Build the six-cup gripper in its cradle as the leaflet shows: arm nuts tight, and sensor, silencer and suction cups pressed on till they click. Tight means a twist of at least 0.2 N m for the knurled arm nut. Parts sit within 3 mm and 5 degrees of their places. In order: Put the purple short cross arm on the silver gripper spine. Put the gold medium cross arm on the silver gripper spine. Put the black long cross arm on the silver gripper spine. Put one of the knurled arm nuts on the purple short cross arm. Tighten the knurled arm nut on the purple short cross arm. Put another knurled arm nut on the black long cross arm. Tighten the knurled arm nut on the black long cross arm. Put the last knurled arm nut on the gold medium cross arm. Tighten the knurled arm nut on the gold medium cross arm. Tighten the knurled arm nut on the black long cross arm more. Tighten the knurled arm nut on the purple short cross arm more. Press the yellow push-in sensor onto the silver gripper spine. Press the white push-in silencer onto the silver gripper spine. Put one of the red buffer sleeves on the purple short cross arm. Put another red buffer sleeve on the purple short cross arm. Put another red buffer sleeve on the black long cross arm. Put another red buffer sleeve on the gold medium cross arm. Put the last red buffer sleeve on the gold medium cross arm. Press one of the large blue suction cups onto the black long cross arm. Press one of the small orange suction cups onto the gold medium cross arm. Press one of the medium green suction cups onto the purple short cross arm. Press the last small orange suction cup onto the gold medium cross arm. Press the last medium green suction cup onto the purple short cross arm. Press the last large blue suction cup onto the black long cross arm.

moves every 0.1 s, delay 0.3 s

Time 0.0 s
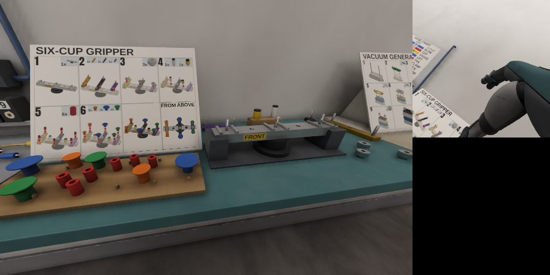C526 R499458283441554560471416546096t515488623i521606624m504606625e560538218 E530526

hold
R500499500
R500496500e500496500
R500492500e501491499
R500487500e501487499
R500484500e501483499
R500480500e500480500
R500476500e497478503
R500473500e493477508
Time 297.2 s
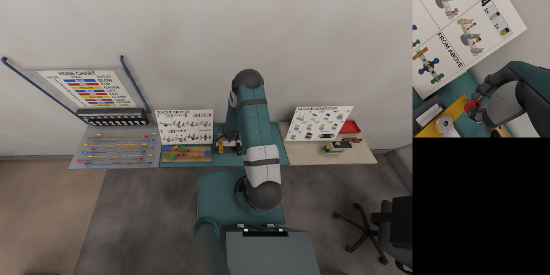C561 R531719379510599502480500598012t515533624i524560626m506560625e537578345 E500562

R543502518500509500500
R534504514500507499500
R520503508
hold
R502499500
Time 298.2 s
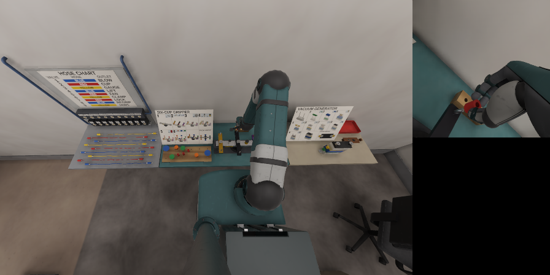C561 R559719391511599499502500600012t515533624i524560626m506560625e553580345 E500562

R500515500
R500518499
R500519500
R500521500
R500517499
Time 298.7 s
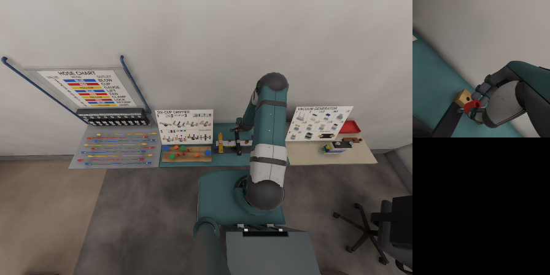C561 R559724391511599499502501600012t515533624i524560626m506560625e553585346 E500562

R500508499
R500502500
hold
hold
Rt500501500i500499500
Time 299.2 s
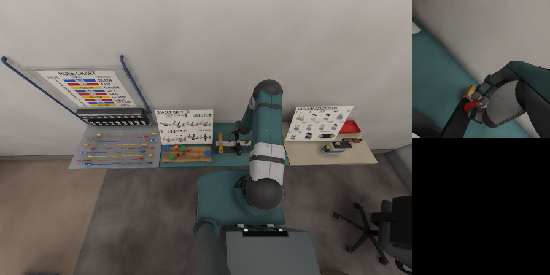C561 R559731391511599499502500600012t515533624i524560626m506560625e554592348 E500562

Rt501500500i500499500m500499500
Rt500498500i500502500m500502500
Rt500496500i500505500m500505500
Rt500496500m500505500
Ri500504500m500504500
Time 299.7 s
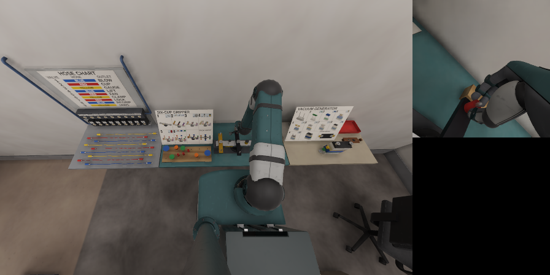C561 R559731391511599499502500600012t515532624i524560626m506559625e554592348 E500562

hold
hold
R500493500m500501500
R499481500
R490474497500499501500
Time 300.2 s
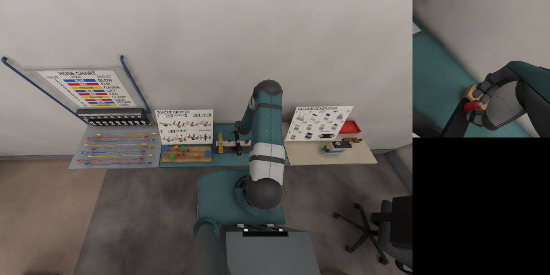C561 R559731391511599499502500600022t515528624i524566626m506565625e554592348 E500562

R474476490500496501500
R460484485500493501500
R452495483500491501500
R449503481500490502500
R448506481500490502500
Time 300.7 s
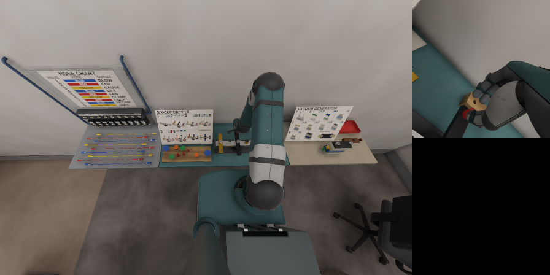C561 R549721388510600501496500600023t515528624i524566626m506566625e547581346 E500562

R447507481500489502500
R447508481499489502500
R447508481499489502500
R447508481500488502500
R447508481500488501500
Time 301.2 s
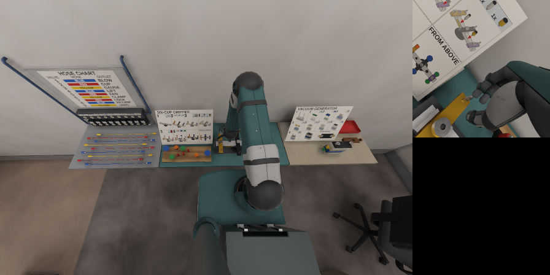C561 R522724378507600502477500597023t515528624i524566626m506566625e529583346 E500562

R447509480499488501500
R446508480499488502500
R446508480499488502500
R447509480499488502500
R447509481499488502500
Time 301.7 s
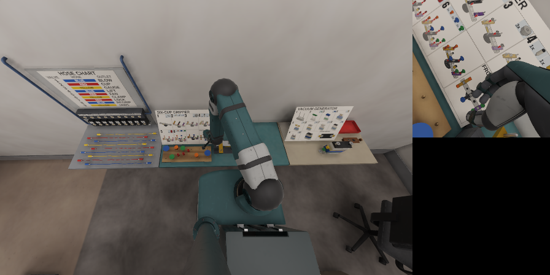C561 R494728368504600502455500590023t515528624i524566626m506566625e508587342 E500562

R448509480499489501500
R448508480499489502500
R447509480499489502500
R448510480499490502500
R452509481499491501500
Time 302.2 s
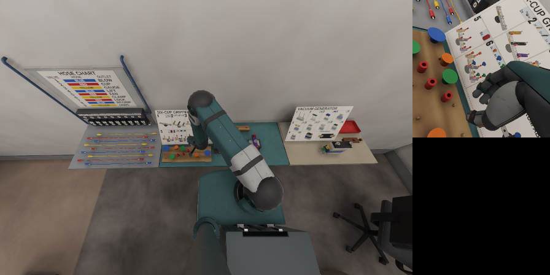C561 R466733358502600501437500578023t515528624i524566626m506566625e490592332 E500562

R460508484499492501500
R472505489500495501500
R487503494
hold
hold
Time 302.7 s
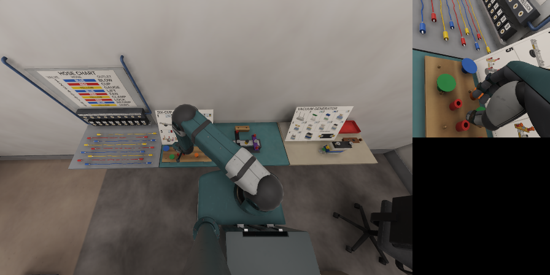C561 R444738350501600500426500567023t515528624i524566626m506566625e478598323 E500562

hold
R498513500500500500500
R497526501
R498529501
R500525500
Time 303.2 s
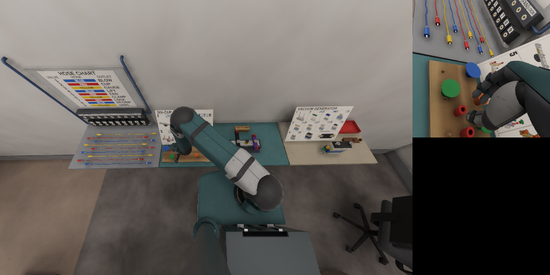C561 R442740349500600500426500567023t515528624i524566626m506566625e477600323 E500562

R501515500
hold
hold
hold
Rt500505500i500494500m500495500
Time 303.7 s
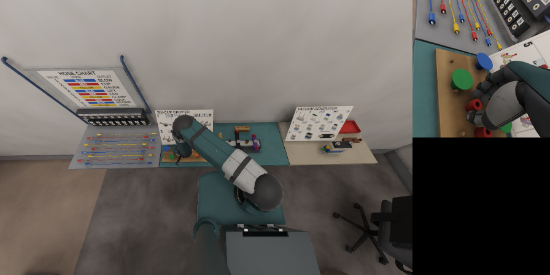C561 R442750350500600500426500567023t515528624i524566626m506566625e477611323 E500562

hold
Rt500505500i500494500m500495500
Rt500502499i500498499m500499499
Ri500498499
Rt500502499i500498499m500499500
Rt500502500
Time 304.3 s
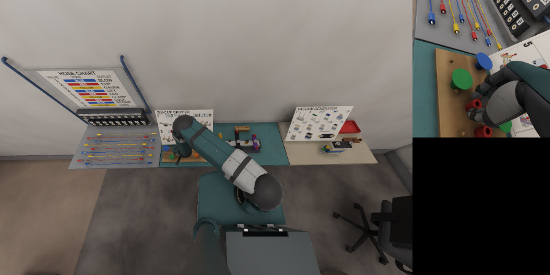C561 R442750350500600500426500567013t515532624i524560626m506561625e477611323 E500562

hold
R502493499
R505480499
R514470499500502500500
R528467498500504500500
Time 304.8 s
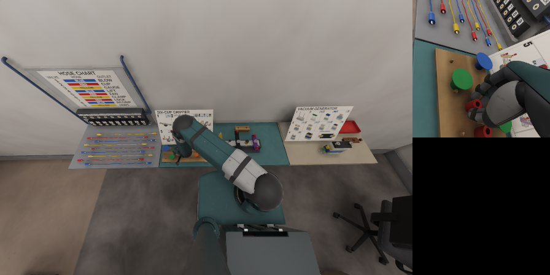C561 R442749349500600500426500567012t515532624i524560625m506560625e477610323 E500562

R540471497500506500500
R546478495500507500500
R550484494499508500500
R552488493499509499500
R553490493500510499500
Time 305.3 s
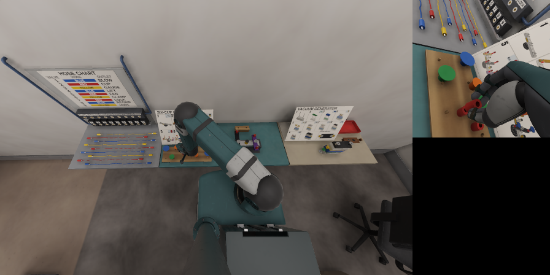C561 R458734348499600500432499573012t515532624i524560625m506560625e483593327 E500562

R554491494500510500500
R554491495500511500500
R553491496500513499500
R554490498500514500500
R554490500500515499500
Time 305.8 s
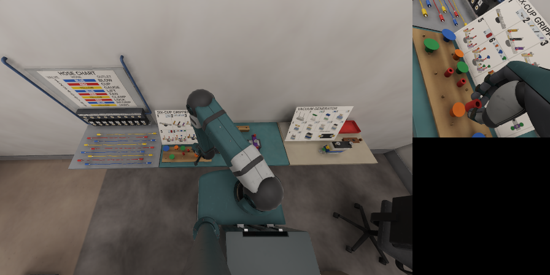C561 R486728344500600500446500584012t515532624i524560625m506560625e496589336 E500562

R554490501500516499500
R554490502500517499500
R554490504500518499500
R553490505500518500500
R552491506500518500500
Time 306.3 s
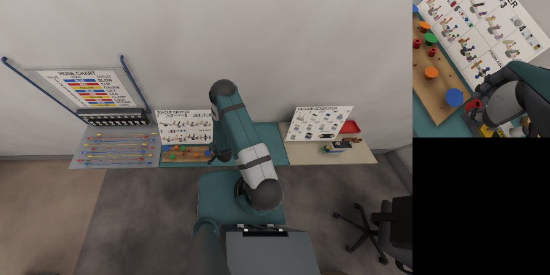C561 R514722343500600500473500596012t515532624i524560625m506560625e517587345 E500562

R552492506500518499500
R553494505500518499500
R554497505500518499500
R550500503500516499500
R542503501500514500500
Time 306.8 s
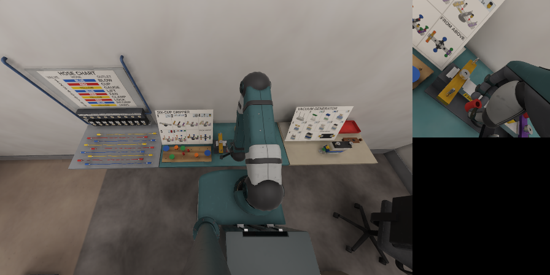C561 R541718346500600500506500600012t515532624i524560625m506560625e545582346 E500562

R529504500500510500500
R515502500
hold
hold
hold
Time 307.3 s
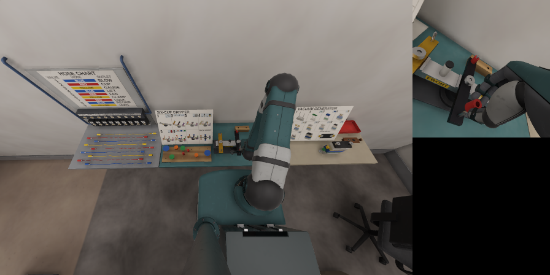C561 R558719347499600500528500596012t515532624i524560625m506560625e562582343 E500562

hold
R500508499
R500515498500500500500
R501518499
R501518500
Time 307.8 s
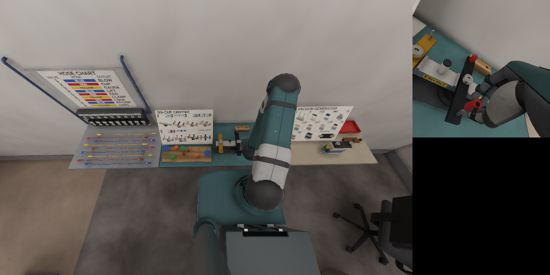C561 R559720346500600500528500596012t515532624i524560625m506560625e562583344 E500562

R500520499
R500521499
R500513500
R500504500t501502500
hold
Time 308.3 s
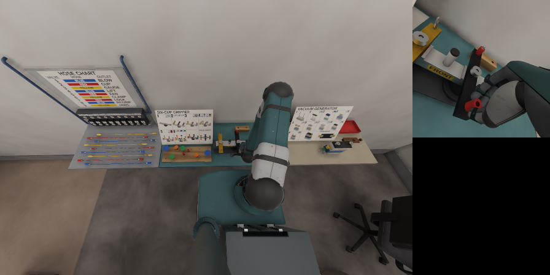C561 R559731346500600500528500596012t515533624i524560625m506560625e563595347 E500562

hold
R500500500t500501500i500499500
Rt499500500i500499500
Rt500498500i500502500m500502500
Rt500495500i500505500m500505500
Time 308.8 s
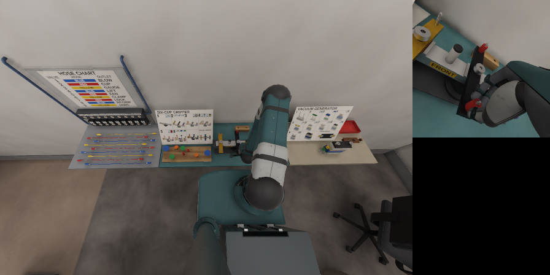C561 R559732346500600500528500596012t515533625i524560625m506560625e563596347 E500562

Rm500505500
Ri500504500
hold
Ri499501500m500501500
R500494500
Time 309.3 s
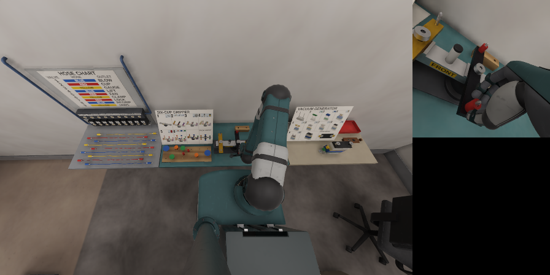C561 R559732346500600500528500596022t515528625i525565626m506565625e563596347 E500562

R500482500
R491475501500498501500
R474475503501494502500
R460483506501491503500
R451494507501489504500
R447502507501487504500
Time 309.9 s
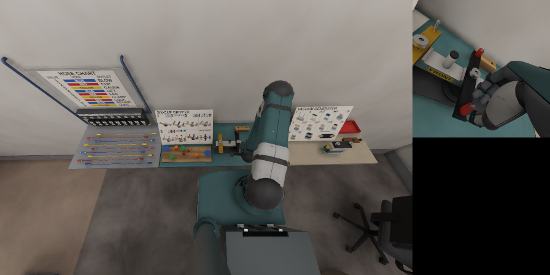C561 R556724346499600500525500597023t515528625i524566626m506566625e558587346 E500562

R445505507501487504500
R444506508501487505500
R445507507500488504500
R445507507500488504500
R445507507500489504500
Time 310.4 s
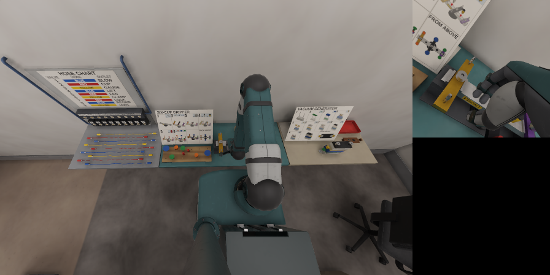C561 R530722350492600501503499600023t515528625i524566626m506566625e532586347 E500562

R445508507499490505500
R445508507499491505500
R445509507499492504500
R446511506499492504500
R447513506499493504500
